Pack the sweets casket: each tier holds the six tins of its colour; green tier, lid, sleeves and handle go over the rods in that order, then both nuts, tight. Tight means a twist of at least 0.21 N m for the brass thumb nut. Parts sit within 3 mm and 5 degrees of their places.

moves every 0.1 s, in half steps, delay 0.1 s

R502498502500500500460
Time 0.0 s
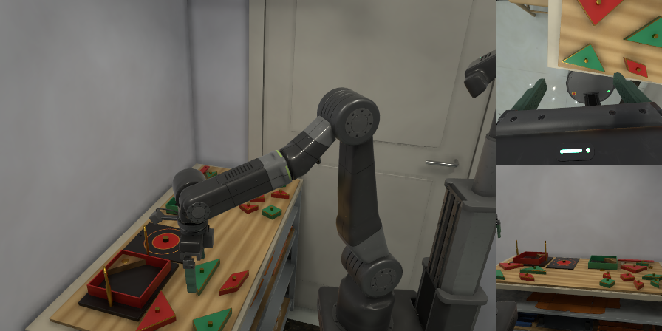C525 R470661444500600500506500600110e553562450

R511490517500500500460
R522474541500500500460
R540454569500500500460
R555440589500500500460
R563430598500500500460
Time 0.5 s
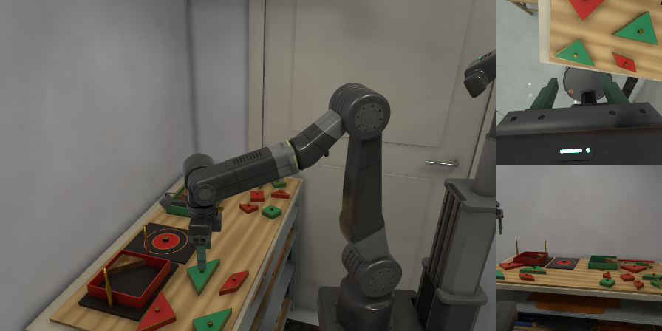C525 R478652457500600500506500600058e564560455

R567424599
R567420599
R565416598
R560416594
R556416593
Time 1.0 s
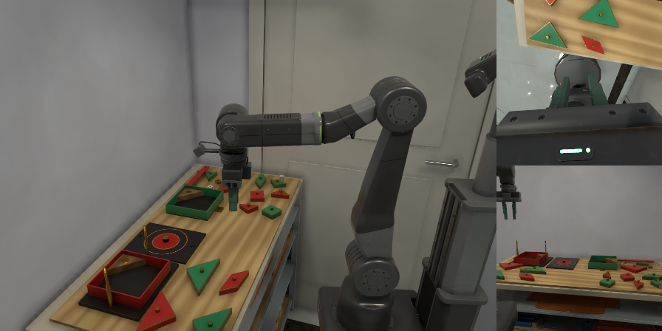C525 R495630484500600499506501600030e583558458

R546426578
R537444559
R521466535
R508486515
hold
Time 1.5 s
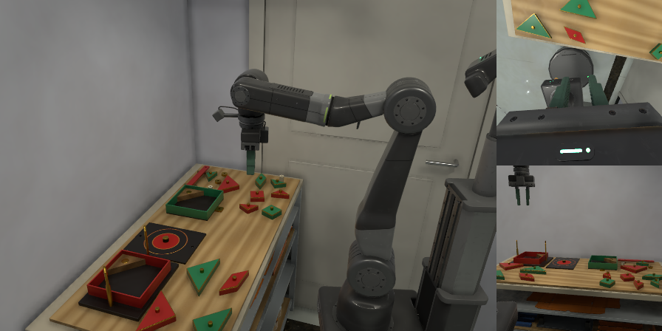C525 R503618498500600500506500600030e586558457

R500500498
hold
hold
B500499499
B503491491
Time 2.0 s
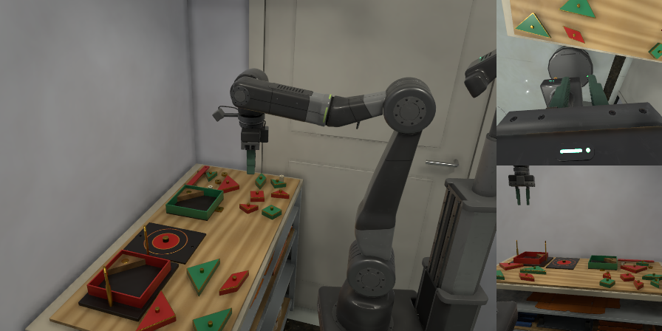C525 R503618498500600500506500600030e586558457

B506478479
B510464466
B512453456
B514447450
B514446449
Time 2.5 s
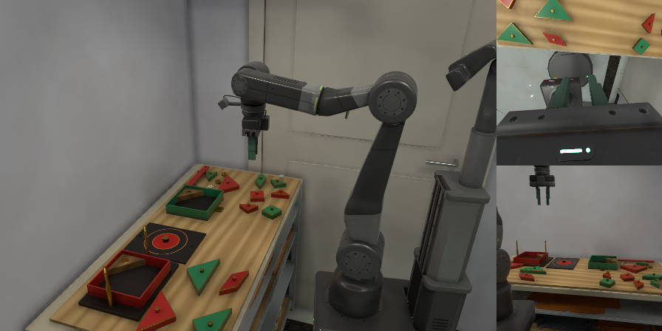C525 R506618531500600500520500598030e582558479

B513449452
B511457459
B508469470
B504483483
hold
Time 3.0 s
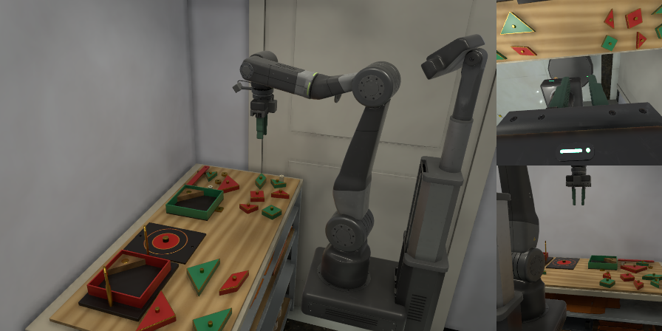C525 R514618564500600499533500594030e582558501

hold
hold
hold
hold
hold
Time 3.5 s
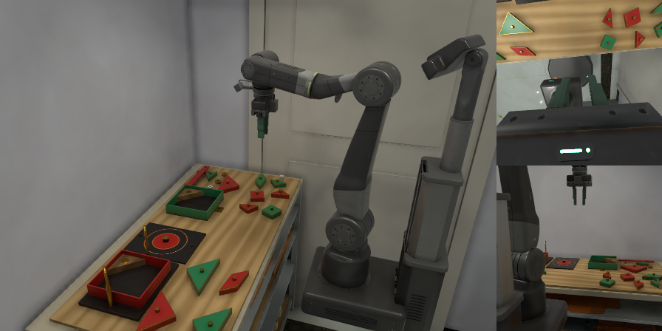C525 R514618563500600500533500595030e582558501

hold
R489500463
R477500427500502500500
R469498399500504500500
R463500386500504500500
R460504380500504500500
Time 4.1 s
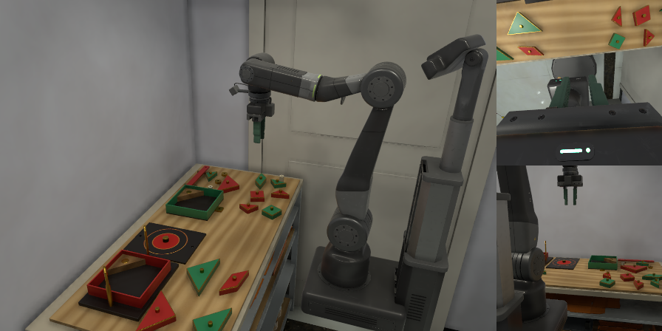C525 R508618546500600500534499594030e589559500

R461514384498504500500
R465538396498504502500
R470564407
R474586421498502500500
R478602434498502500500
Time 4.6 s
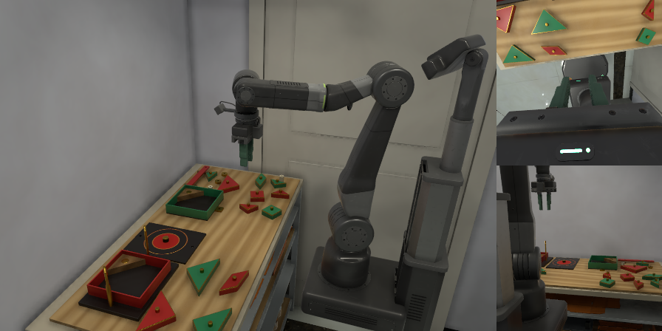C525 R499628518500600501537499593030e589559504

R482614448498502500500
R485618456498502500500
R486620462
R489622465498502502500
R489624467
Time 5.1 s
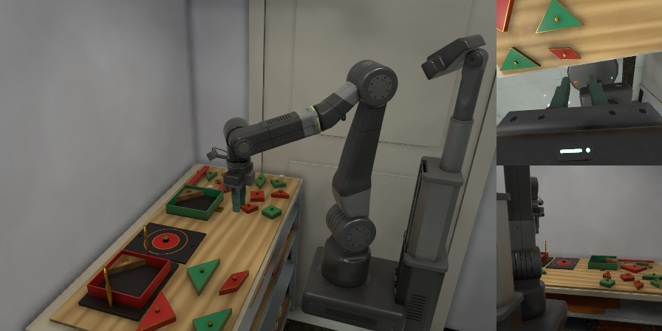C525 R494660504501600500539499592030e574558503

R491624467
R489622469
R490620471500502500500
R493602477
R495578482
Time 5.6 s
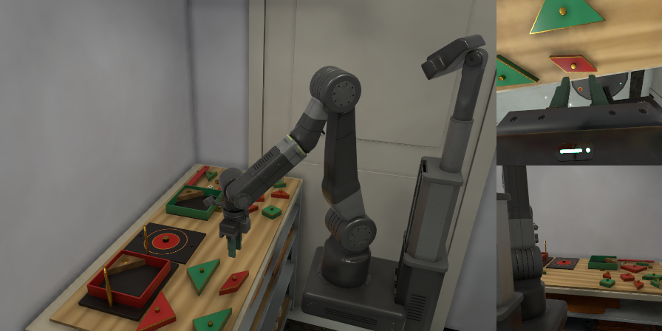C525 R491693496501600501540499592030e547563495

R501544490
R502514498
hold
hold
hold
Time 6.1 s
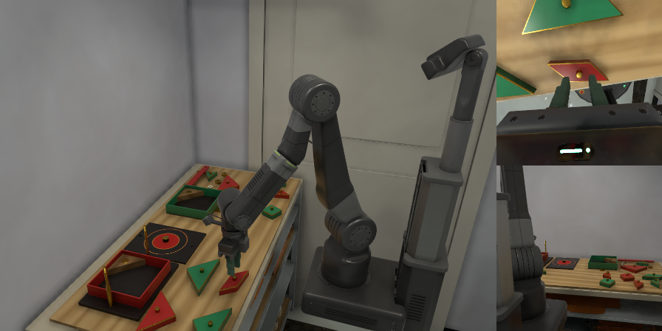C525 R491701494500600500540500592030e542565493

hold
R502518500
R502536500
R502540502
R502534502
R502520502
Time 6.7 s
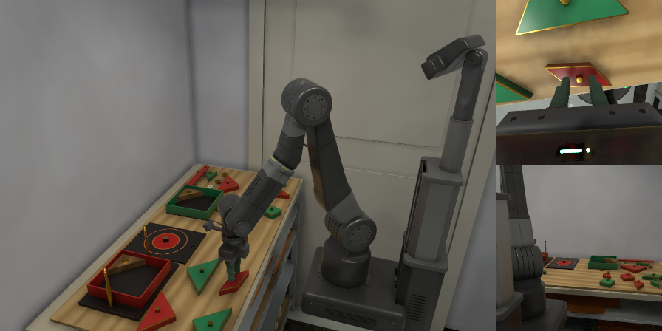C525 R491708494500600500540500592030e534568490

hold
hold
R502498500498500502470
hold
R500500502500500500500
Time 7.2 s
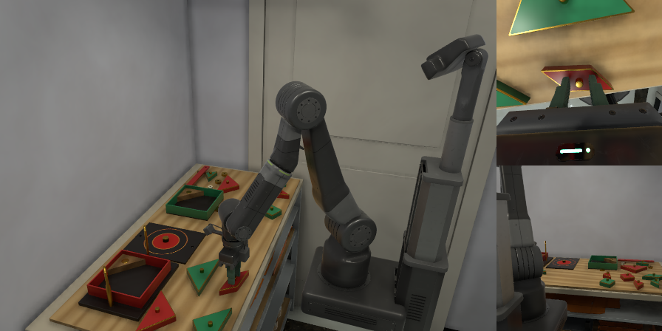C525 R491709494500600500540500592030e534568490

R500500502
hold
hold
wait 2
R490474499
R472450500500498500500
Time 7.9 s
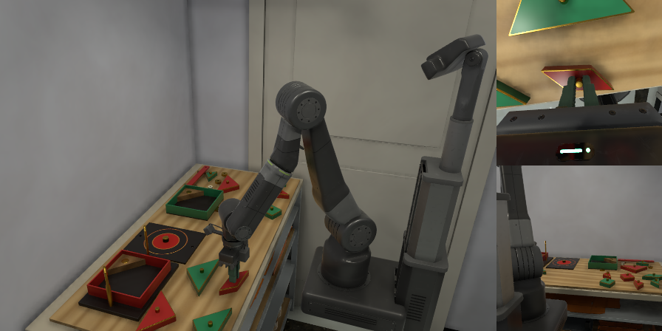C525 R491709494500600500540500592012e535568491

R444440502500496500500
R415442502500496500500
R399446501500496500500
R393454501500496500500
R391464502500496500500
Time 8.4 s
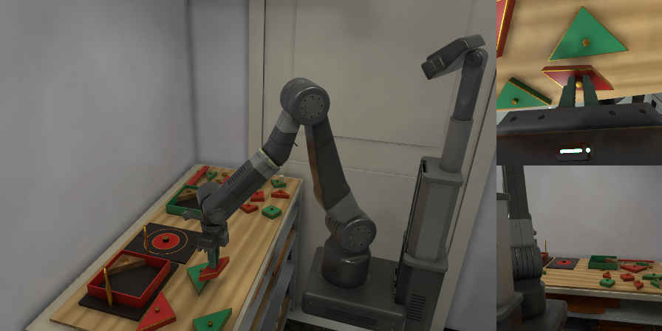C525 R470694494500600500537500593012e533569493

R387474500500496500500
R385482501500494502500
R385488503500494502500
R385492503500496502500
R385498501500496502500
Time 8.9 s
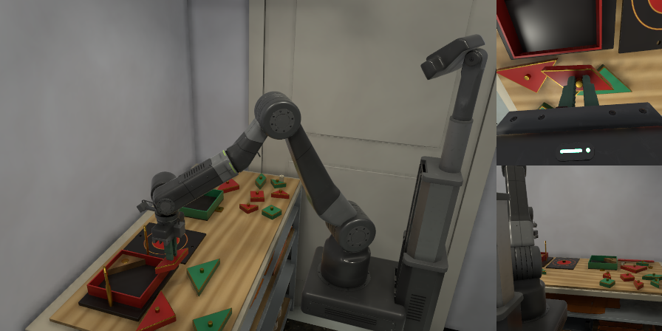C525 R438688494500600500532500595012e513580492

R385502501500494502500
R385504501
R385512501498496502500
R391520502498494502500
R413528503
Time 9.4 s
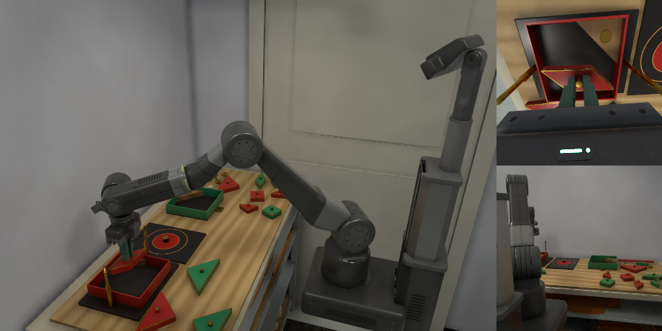C525 R406690494500600500528500596012e491604491

R437528501500498502500
R468516501
R492504501
hold
hold
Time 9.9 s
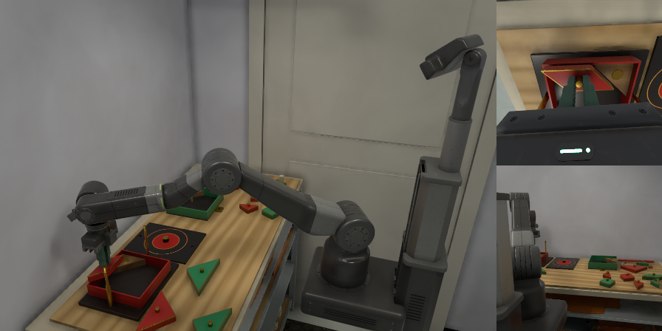C525 R394695494500600500527500596012e484614491

hold
hold
hold
R504496501
hold
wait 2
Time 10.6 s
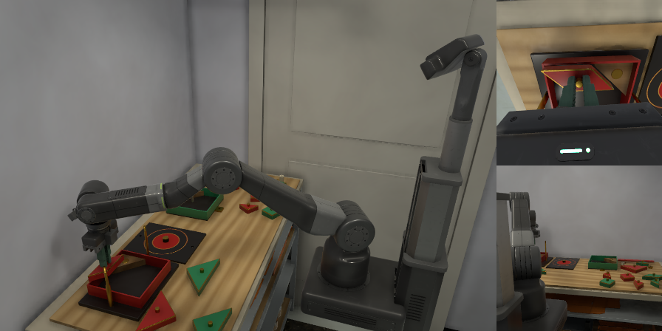C525 R394695494500600500527500596012e484614491

R504500499
R508502499
R510504499
R508504499
R504506499
R502508502
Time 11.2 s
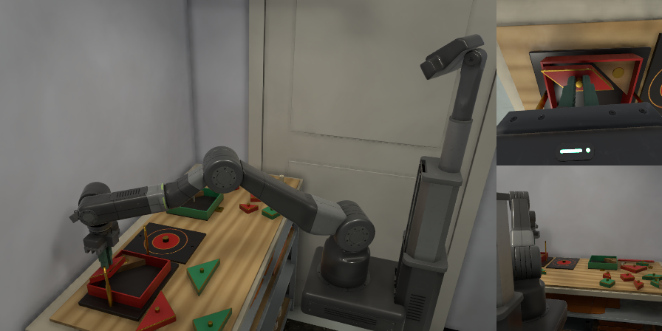C525 R395697494500600500527500596012e485613490

R502510502
R502510502
R502510502
R502508502
R502508502
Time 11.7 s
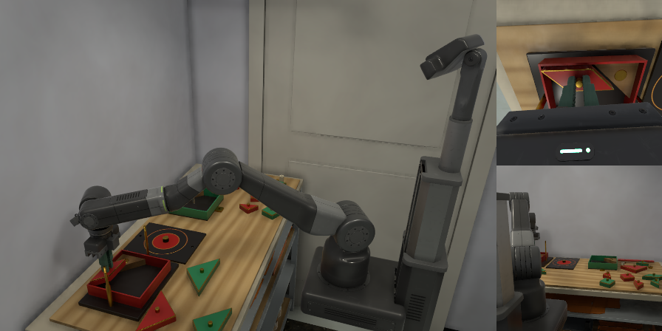C525 R395700494500600500527500596012e484614490

R502508502
R502508502
R500508502
R500508502
R500508502
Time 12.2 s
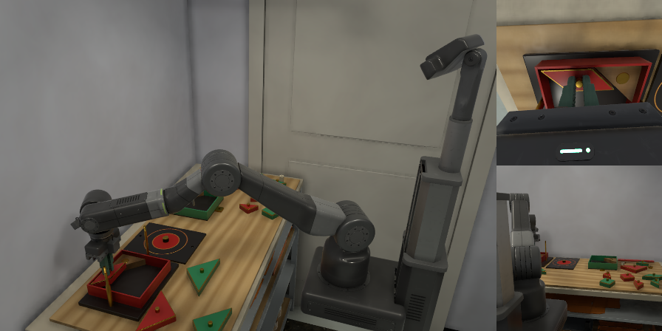C525 R395703494500600500527500596012e483616490

R500508502
R500508502
R502508502
hold
hold
